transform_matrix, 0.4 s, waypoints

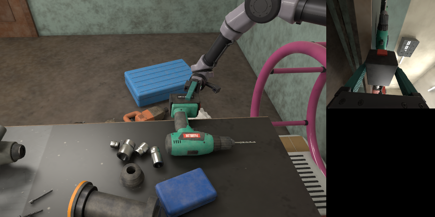R 10 -643 851, 92 -39 3, -2 3 100, 68. Camera 680 -782 1459, -74 6 -68, 7 100 1
matrix: 0.391 -0.022 0.920 0.010 0.920 0.032 -0.391 -0.643 -0.021 0.999 0.033 0.851; gripper: 0.068

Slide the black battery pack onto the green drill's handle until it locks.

matrix: 0.492 -0.074 0.867 0.009 0.870 0.038 -0.491 -0.689 0.003 0.997 0.083 0.908; gripper: 0.058
